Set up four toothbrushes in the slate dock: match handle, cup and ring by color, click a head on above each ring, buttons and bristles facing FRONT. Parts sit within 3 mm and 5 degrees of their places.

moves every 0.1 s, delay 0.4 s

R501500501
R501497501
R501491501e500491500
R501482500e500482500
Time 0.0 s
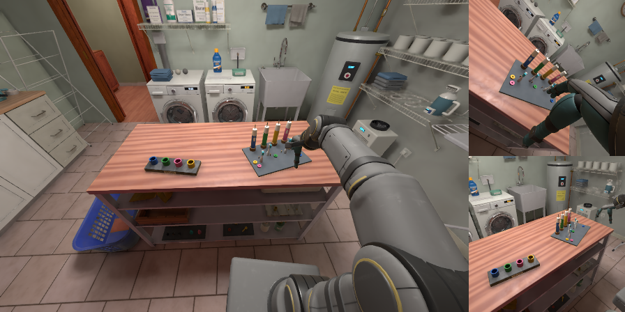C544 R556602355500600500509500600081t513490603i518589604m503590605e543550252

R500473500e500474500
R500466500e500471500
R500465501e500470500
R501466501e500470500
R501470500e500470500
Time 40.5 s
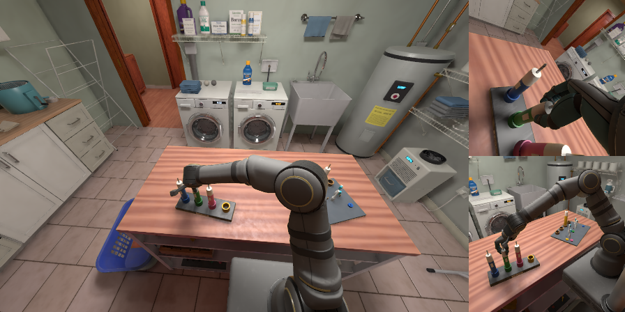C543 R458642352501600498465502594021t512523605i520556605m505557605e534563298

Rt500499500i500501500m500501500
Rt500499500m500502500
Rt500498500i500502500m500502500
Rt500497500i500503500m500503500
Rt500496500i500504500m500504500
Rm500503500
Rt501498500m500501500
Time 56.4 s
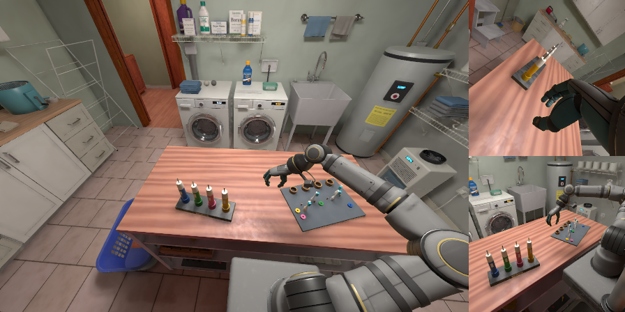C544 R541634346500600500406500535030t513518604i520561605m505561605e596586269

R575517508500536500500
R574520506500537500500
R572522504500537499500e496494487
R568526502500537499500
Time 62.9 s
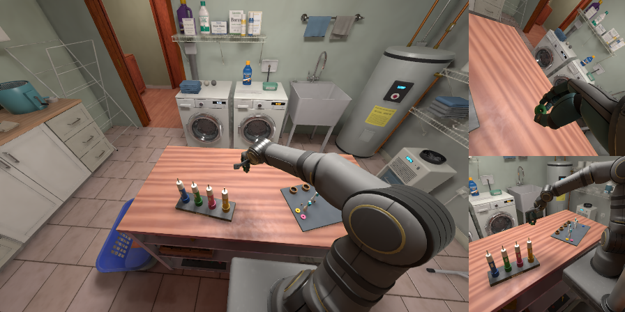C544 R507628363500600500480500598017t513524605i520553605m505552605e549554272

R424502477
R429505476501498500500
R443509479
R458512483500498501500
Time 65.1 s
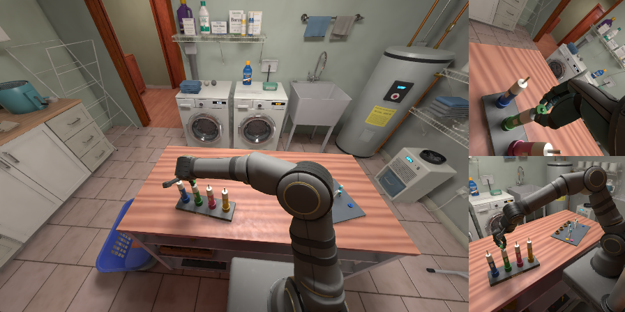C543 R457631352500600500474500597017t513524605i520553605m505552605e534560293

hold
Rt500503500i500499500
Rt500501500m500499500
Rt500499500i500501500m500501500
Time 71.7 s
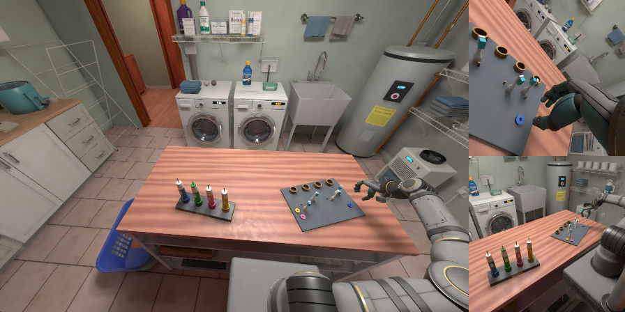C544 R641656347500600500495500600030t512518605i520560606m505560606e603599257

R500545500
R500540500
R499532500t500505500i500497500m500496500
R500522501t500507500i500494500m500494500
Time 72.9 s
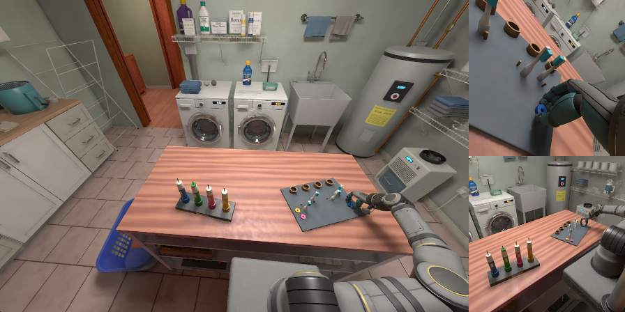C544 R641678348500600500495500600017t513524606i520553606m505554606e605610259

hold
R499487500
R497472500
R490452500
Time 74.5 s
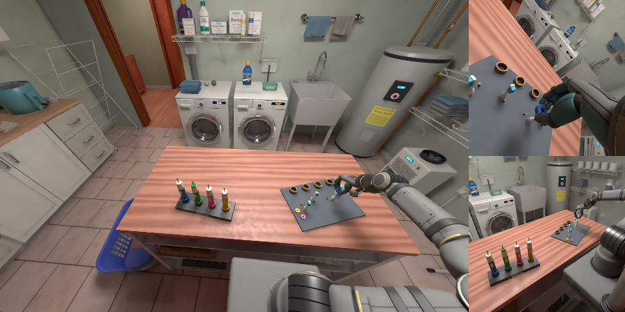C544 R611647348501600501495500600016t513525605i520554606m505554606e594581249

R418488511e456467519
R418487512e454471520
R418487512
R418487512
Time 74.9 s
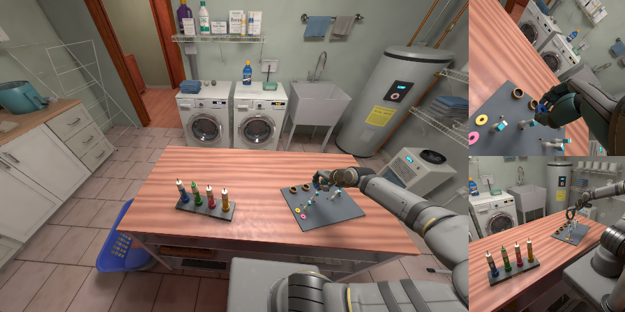C544 R586643351501600500495500600016t514525604i520554606m505554606e583568252

R418488512
R419488512
R419487511
R419487510e457494515
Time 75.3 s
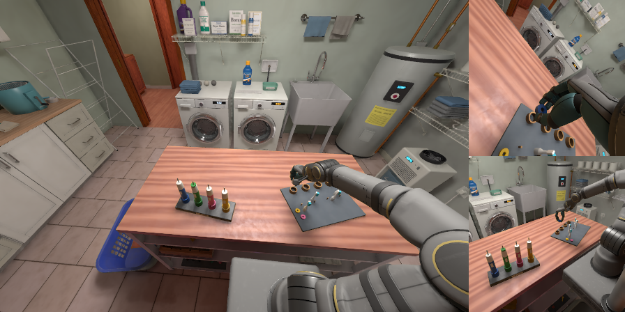C544 R561639354501600500495500600016t513525605i520553605m505554605e569558258

R420486509e470499518
R420486508
R419486507
R418487505
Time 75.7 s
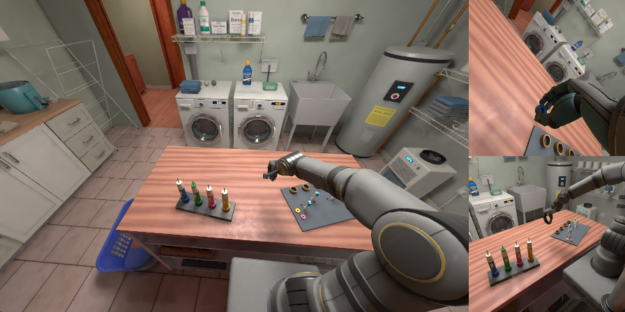C544 R536635358501600500495500600016t513525605i520553605m505554605e553553263

R417489503
R416490501
R416490498
R416491495e473521543
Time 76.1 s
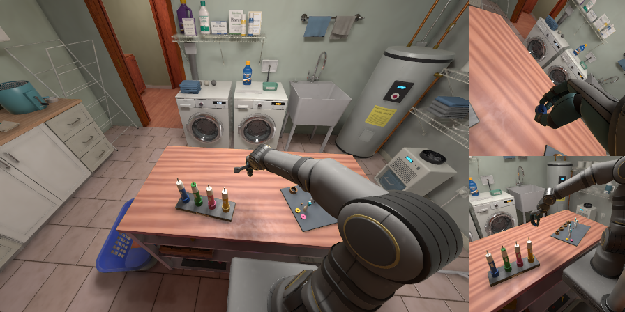C544 R511631361501600500495500600016t513525605i520553605m505554605e546553269

R416492492e466524540
R416493489e459527536
R418495487
R420499485
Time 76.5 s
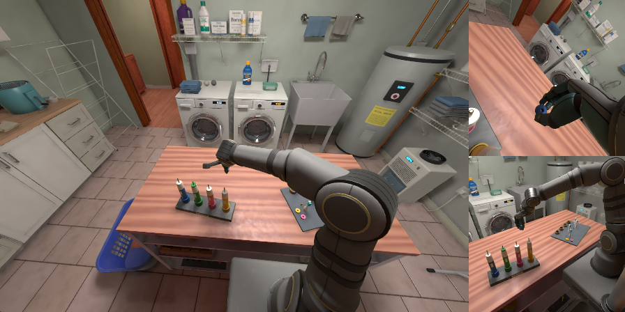C544 R486627361501600500495500600016t513525605i520553605m505554605e542557282

R426503484
R439509485
R456513488
R474511493
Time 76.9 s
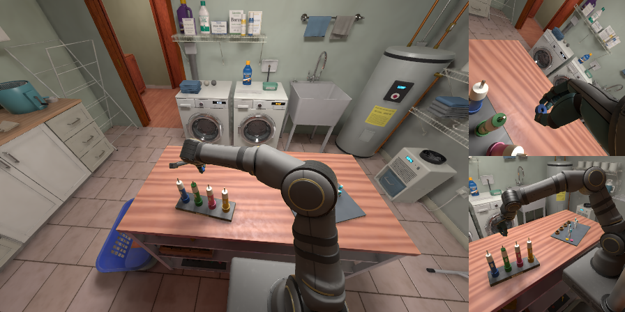C543 R464622361501600500495500600016t513525605i520553605m505554605e534561296

R488507496
hold
hold
hold
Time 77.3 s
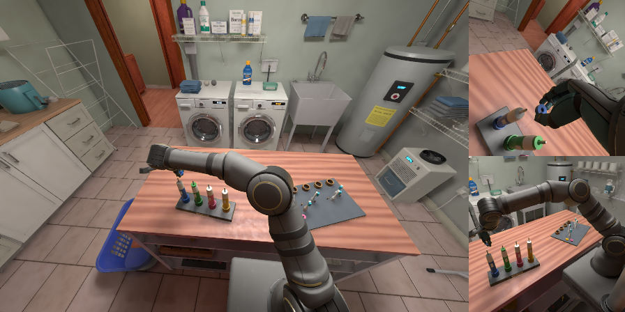C543 R444624357501600500495500600016t513525605i520553605m505554605e519570300

hold
hold
hold
R502499501
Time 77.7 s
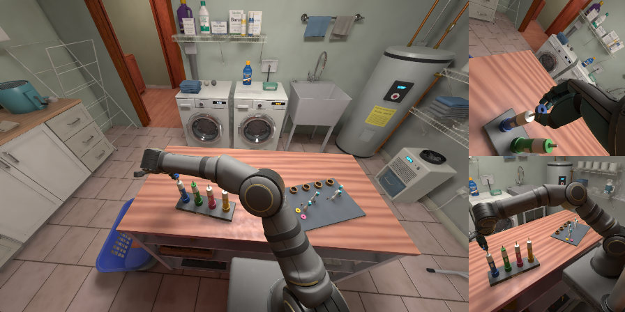C543 R440625356501600500495500600016t513525605i520553605m505554605e517572300

hold
hold
R502499500
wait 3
R501500500500500501500
R501502500
R501503500
R501506500
R501513500
R501521500
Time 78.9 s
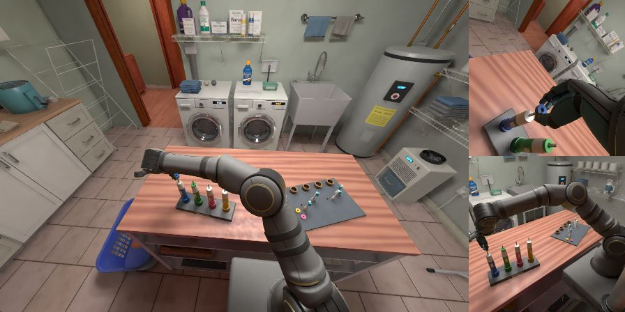C543 R440625356500600500495500600016t513525605i520553605m505554605e517571300

R501523500
R502521500
R502514499
hold
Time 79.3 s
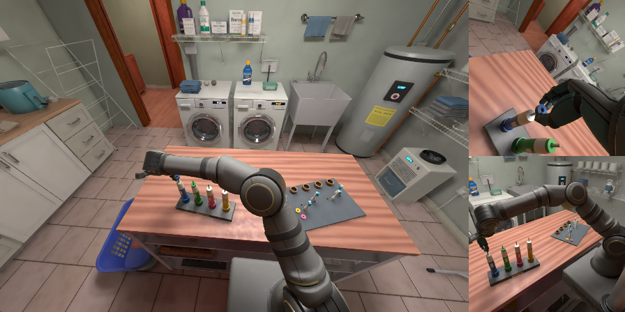C543 R440628356500600500495500600016t513525605i520553605m505554605e517572300

hold
hold
hold
Rt500504499m500498499
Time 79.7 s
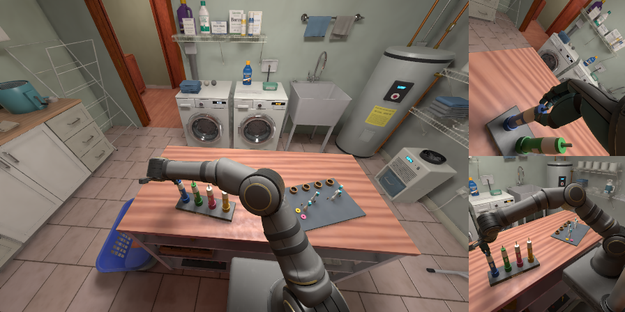C543 R441634356500600500495500600016t513525605i520553605m505554605e517573301

Rt500501500i500499500m500499500
Rt500499500i500501500m500501500
Rt500499500i500502500m500502500
Rt500498500i500502500m500502500
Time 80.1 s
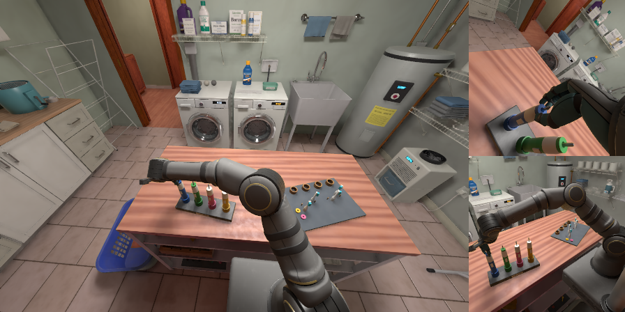C543 R441635356500600500495500600016t513525605i520553605m505554605e517573301

Rt500498500i500503500m500503500
Rt500496500i500503500m500504500
Rt500497500m500503500
hold
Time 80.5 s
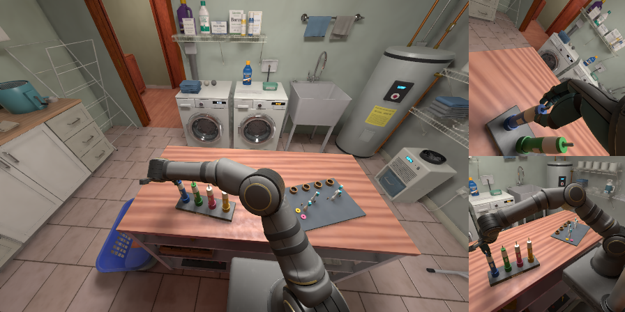C543 R441635356500600500495500600020t513523605i520555605m505555606e517573301

Ri500501500
R501498501t500499500i500502500m500501500
R504490501500501500500t500498500i500502500e504499501
R510480501500503500500m500501500
R526472502500509500500
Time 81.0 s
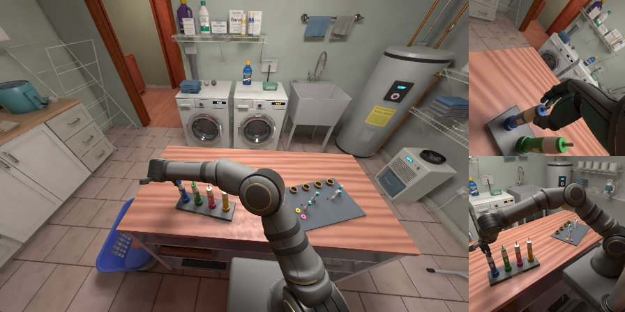C543 R441635356500600500495500600027t513520605i520558605m505559606e517573301

R543469504500516501500
R560473505499523500500
R570478506499528500500
R575487506499531500500e529476483
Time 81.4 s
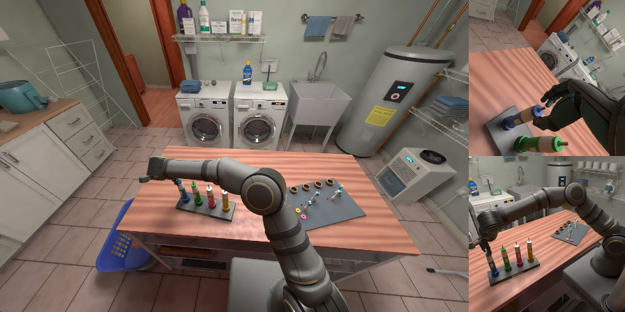C543 R442631356500600500496500600030t512518605i520560605m505560606e518572301

R577494505500534500500e527480484
R576501504500536500500
R575507503500538499500
R574512502500539499500
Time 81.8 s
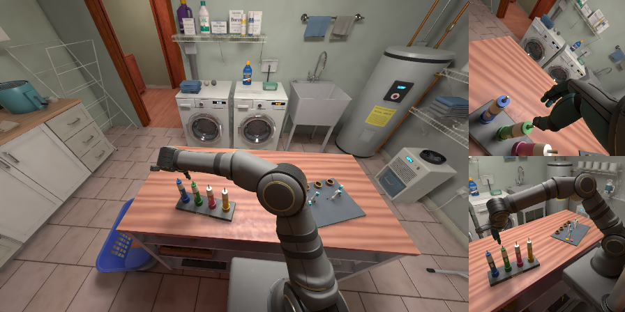C543 R459623358499600500519500598030t512518605i520560605m505560606e525565297

R573517501500539499500
R573520498500538500500
R572522496500537500500
R573524493499536500500
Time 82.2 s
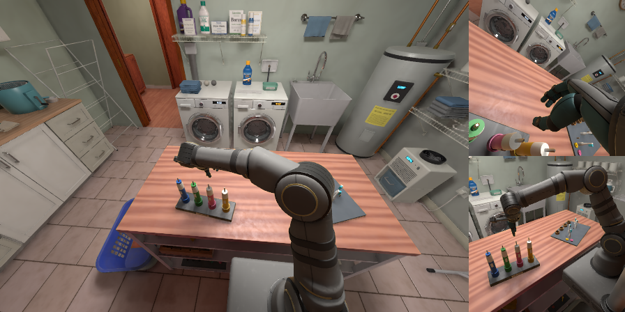C543 R481624359499600500554500584030t512518605i520560605m505560606e533559292

R574524490499535500500e516497497
R575524487499533499500e517496495
R576523484500530499500e518495492
R577521481500527499500
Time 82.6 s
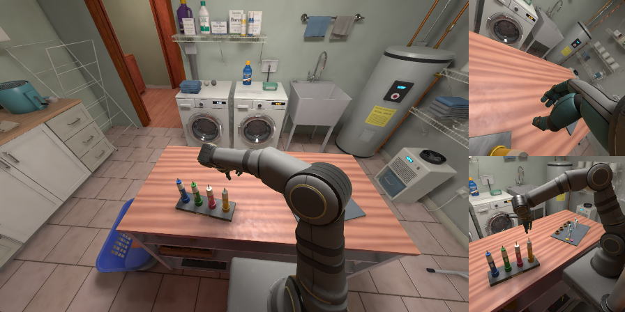C543 R503630358499600501583500556030t512518605i520560605m505560606e537557290

R577520479500524500500
R578519477500522500500
R578518475500520500500
R578518473499518500500
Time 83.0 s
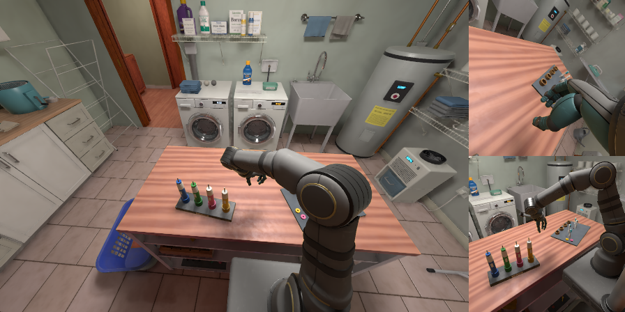C543 R526637354499600500597500525030t512518605i520560605m505560606e542556288

R577517472499517500500
R575517472500515500500
R571517473500513500500
R559517477500510500500
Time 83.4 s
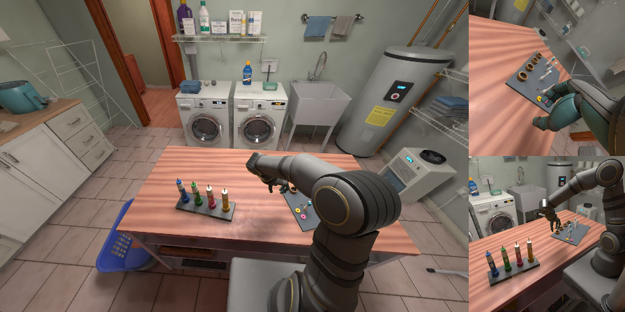C544 R546647345499600501600501502030t512518605i520560605m505560606e543557281

R546516482500507499500
R528512488
R515507494500502499500
hold
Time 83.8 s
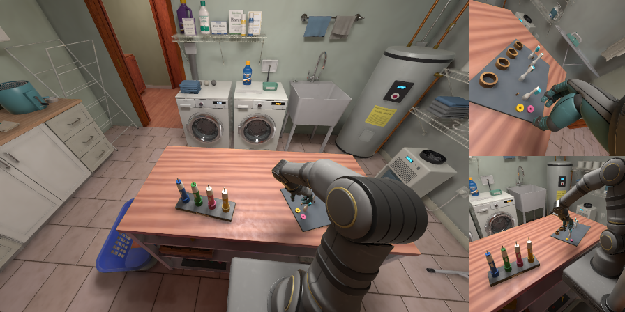C544 R569652337499600501599501486030t512518605i520560605m505560606e546555277

hold
hold
hold
hold
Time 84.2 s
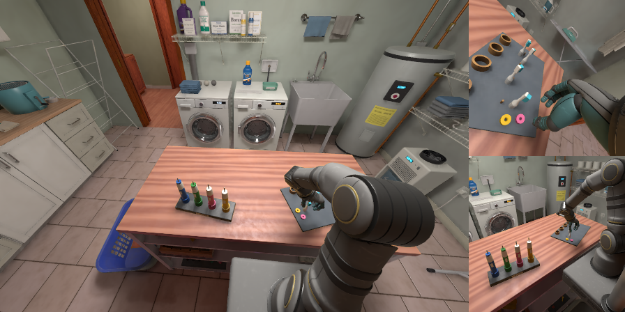C544 R578656333500600501598500482030t512518605i520560605m505560606e549556277

R500500500
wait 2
R500508501
R500516501499500500500
R500528501
R500537501e515515525
R501543500
R501545500
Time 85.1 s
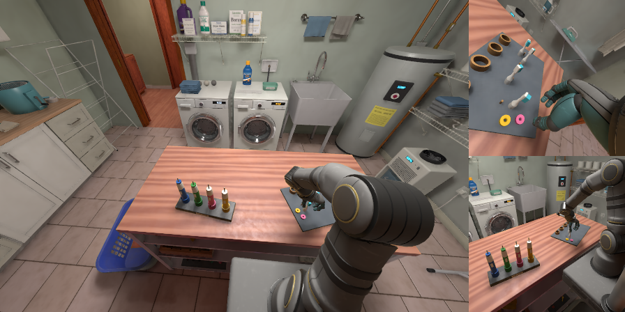C544 R578656333500600501598500481030t512518605i520560605m505560606e549556277

R500540500
R500533500t500504500i500497500m500496500
R500521500t500507500i500494500m500494500
R500512500m500494500
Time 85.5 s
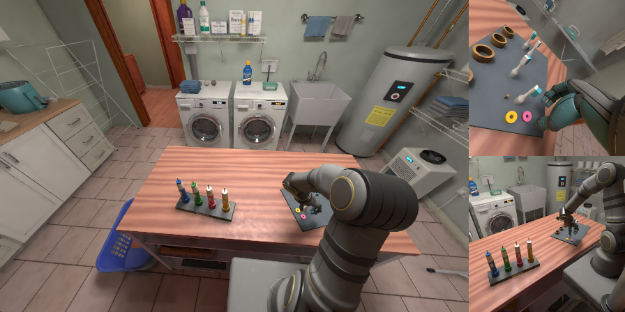C544 R578666333500600500598500481030t512518605i520560605m505560606e553560284

Rt500506500i500494500m500494500
Rt500505500i500494500m500494500
Rt500501500i500494500m500499500
Rt500504499i500498500m500498499
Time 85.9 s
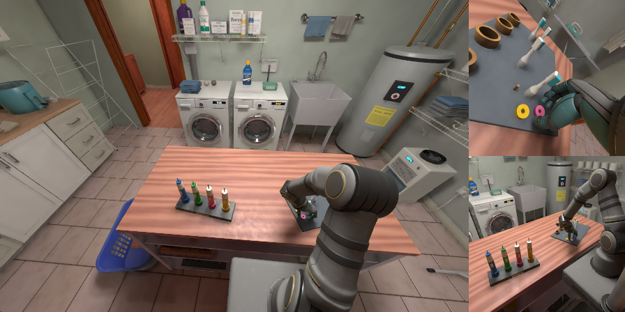C544 R578677333500600500598500481024t512521605i520557606m505557606e555565292

Rt501506498i499499499m500498498
R500502500
hold
hold
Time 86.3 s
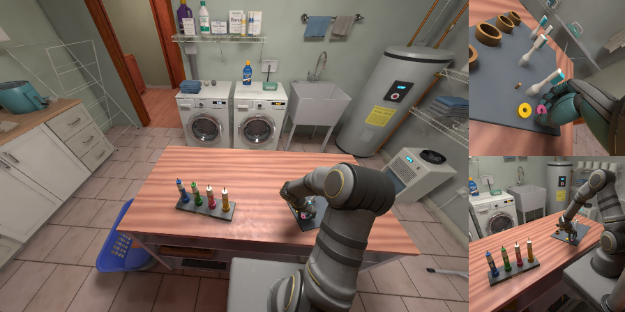C544 R578678333500600500598500481017t512523605i521552606m505553606e556565292

hold
R499490500
R495479501
R483468503500499500500
R468463505500498500500
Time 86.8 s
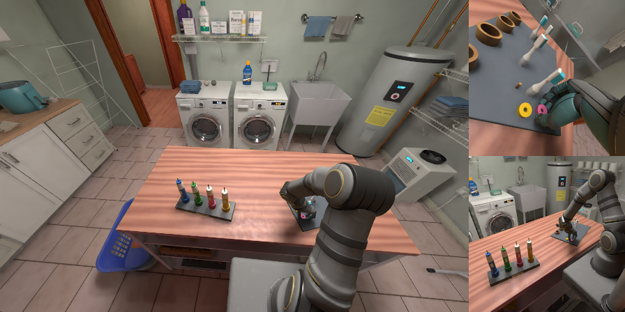C544 R578678333500600500598500482017t512524605i520553606m505553605e556566292

R452462508500496500500
R440464511500494500500
R433466512500491500500
R429467513499489501500
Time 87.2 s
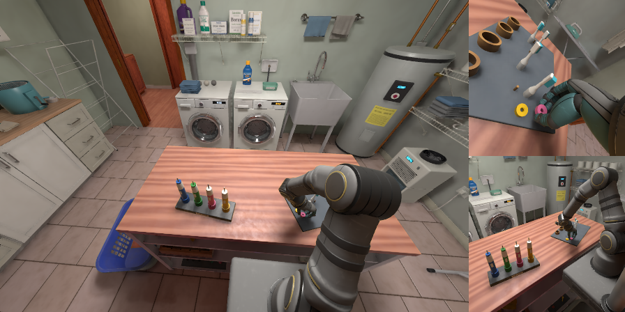C544 R575672333500600500598500482016t513524605i520553606m505553605e554563289

R428468514499486501500
R428467515499483501500e485497496
R430467516500479500500e487497497
R431466516500476500500
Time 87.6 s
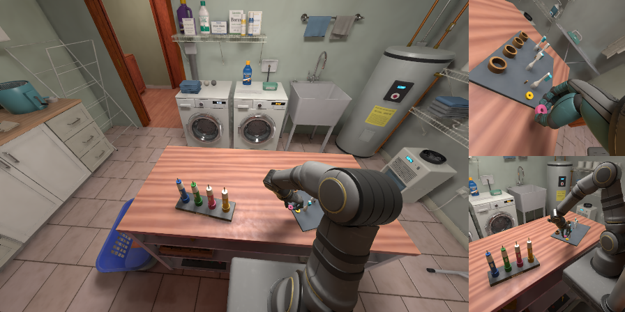C544 R558661337500600500599500488016t513524605i520553606m505553605e547559284

R432466516500473500500
R433466516500471501500t499505499m500498500
R435466515500469501500
R436466514500467501500
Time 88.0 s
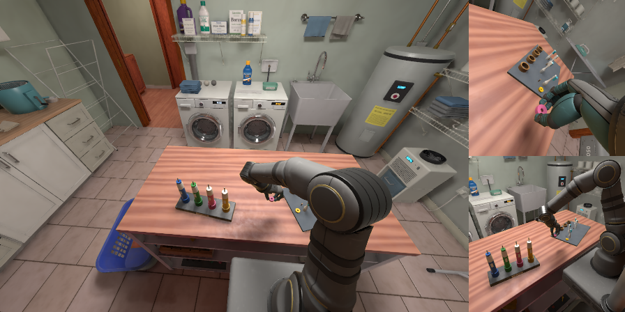C544 R536651341500600500600500507016t513524605i520553606m505553605e542557282

R437467513500465500500
R439469511500463500500
R440472508500461500500
R442475505500460500500
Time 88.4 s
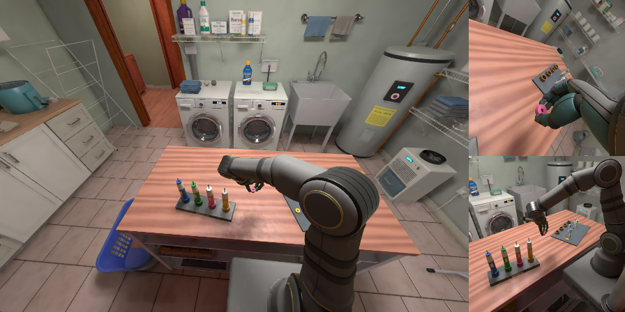C543 R519638349500600500593500536016t512524605i520553606m505554606e541554284

R444479501500459500500e498499497
R445484497500458501500e500499497
R450490493500459501500e502499496
R455495490500461501500e502498496
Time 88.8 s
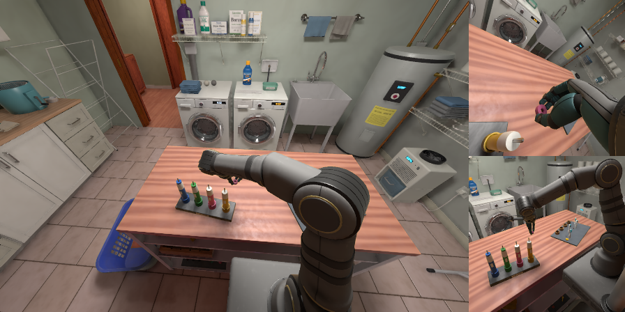C543 R499628352500600499572500569016t512524605i520553606m505554606e538554283

R464502490501467501500
R474507491500475501500t501505499i500497499m500497499
R485507494500484501500
R493505497
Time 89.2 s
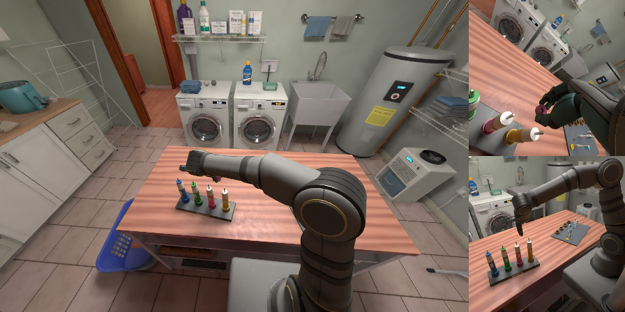C543 R483624351501600499536501593016t512524605i520553606m505554606e537553283

R498502499
hold
R501500500500500500500
hold
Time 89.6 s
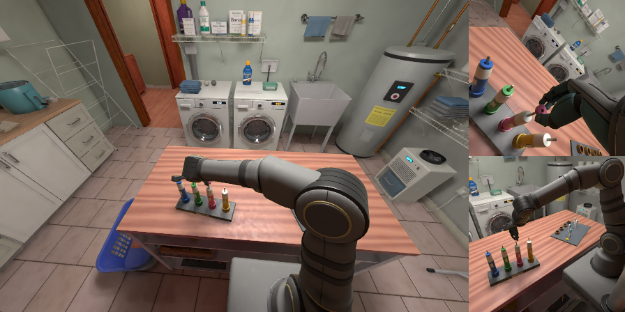C543 R474625348500600500510500599016t512524605i520552605m505553606e537553282

hold
R502501500
R502502501
R502504501
R502506501
R501514500t502505499
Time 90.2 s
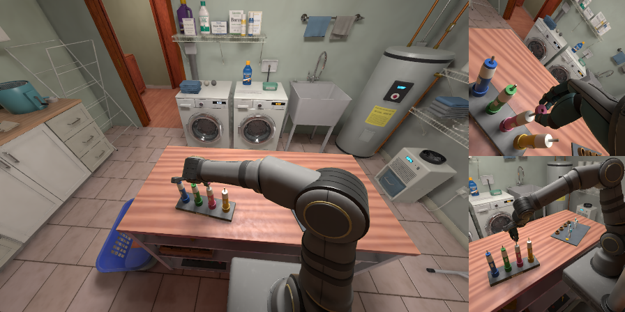C543 R474626348500600500508500600016t512524605i520552605m505553606e538553282

R501521500
R501523500
R501521500
R501514500
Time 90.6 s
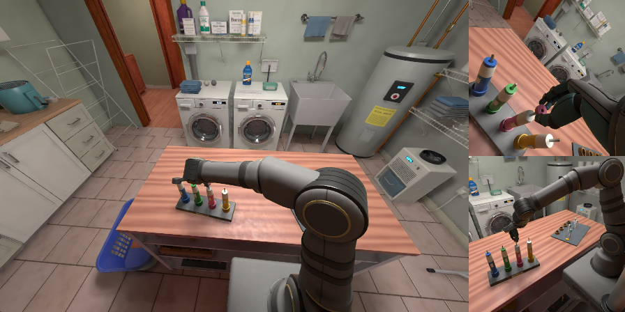C543 R474627348500600500508500600016t512524605i520552605m505553606e537553283

hold
hold
hold
hold
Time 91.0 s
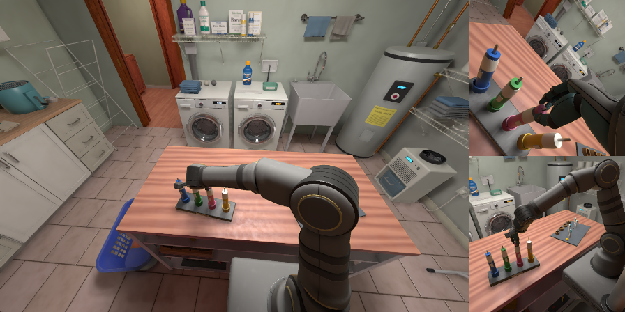C543 R474634348500600500508500600016t513524605i520552605m505553606e537554285

hold
hold
R502499501
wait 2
Rt499505499
hold
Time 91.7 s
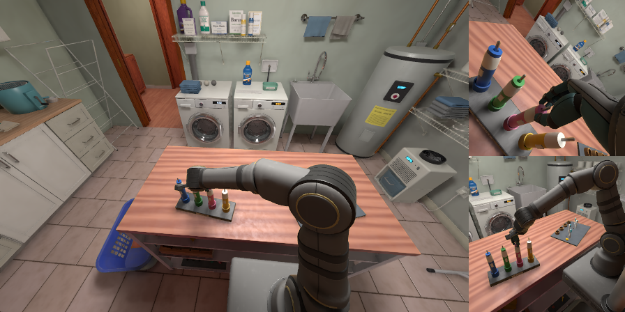C543 R474635348500600500508500600016t513524605i520552605m505553606e536555286

hold
Rt500502500i500499500m500499500
Rt501500500i500501500m500499500
Rt501499500m500501500
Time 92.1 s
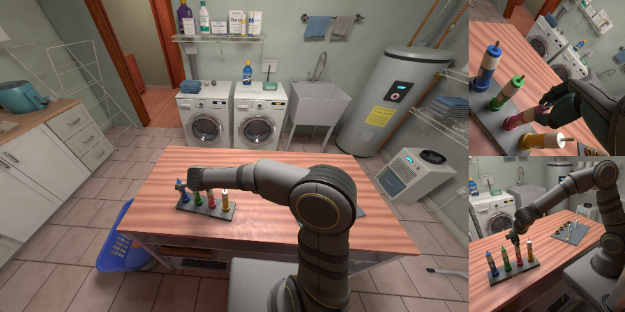C543 R474635348500600500508500600016t513524605i520552605m505553606e536555286

Rt501499500i500502500m500502500
Rt500498500i500502500m500503500
Rt500497500i500503500m500503500
Rt500497500i500504500m500504500
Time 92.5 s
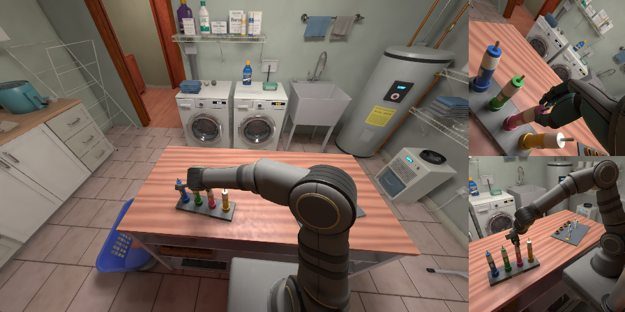C543 R474635348500600500508500600017t512523605i521553605m505553606e536555286

hold
hold
hold
Rt500500499m500500499
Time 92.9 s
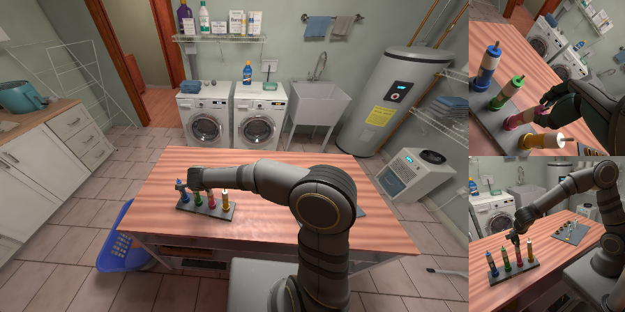C543 R474635348500600500508500600022t513521605i520555605m505556606e536555286

hold
R503495501t500499500i499502500m500502500
R505488503501499500500m500502500
R513484508501497500500i500502500
R524487515500495500500
R539497522500492500500
R553508529500489500500
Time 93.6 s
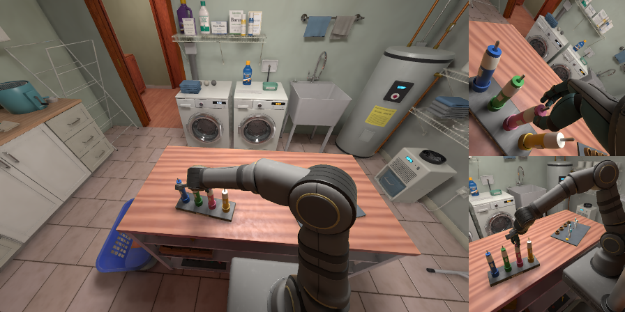C543 R474635348500600500508500600027t513519604i520559605m505559605e537555286

R564518531500488500500
R571523530500488500500e525499497
R575524526500488500500
R578523520500490500500
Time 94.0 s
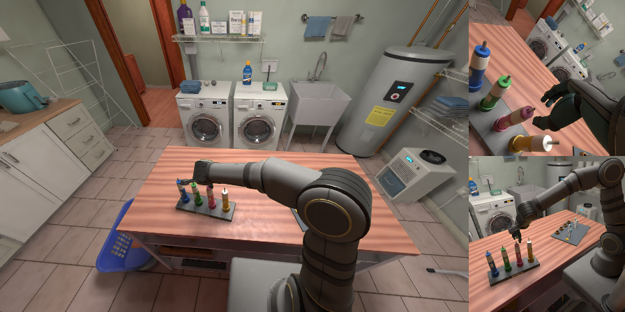C543 R480631352500600500504500600030t513518605i520561605m505561605e539553282

R580521513500491500500
R582518505501493500500
R583514497501495500500
R583511490500497500500e546505480
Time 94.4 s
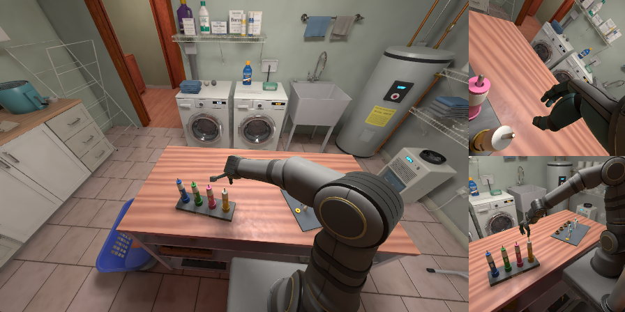C543 R500637361500600500491500600030t513518605i520561605m505561605e546552280

R582508484500498500500
R582506478
R581505473
R579504469
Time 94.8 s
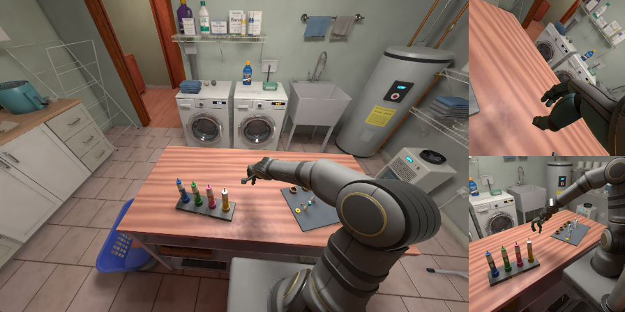C544 R521646361500600500482500598030t513518605i520561605m505561605e552556275

R576506466
R571508464
R560513467e536530454
R545517474
